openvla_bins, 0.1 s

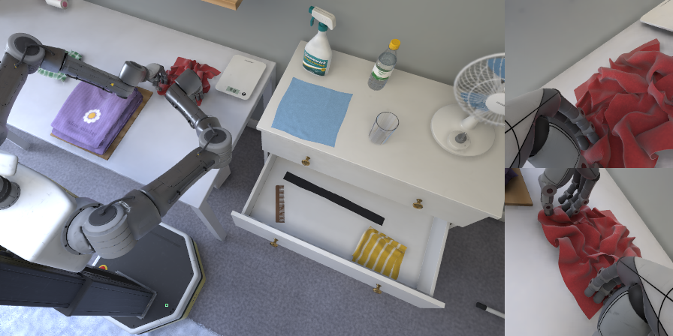R -247 -278 1430, 10 60 79, -16 -78 61, 72, tips 11 7 134, 25 95 135, 6 95 135, -11 96 131. L -412 -382 1483, 5 39 92, -28 89 -36, 24, tips 15 -27 134, 25 -68 136, 7 -69 135, -11 -68 131. Base. Camera 1413, -5 -39 -92

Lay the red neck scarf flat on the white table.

128 128 128 128 128 128 180 128 128 128 128 128 128 128 128 128 128 128 128 128 127 128 128 128 128 36 128 127 128 128 130 128 128 129 128 128 129 128 128 128 128
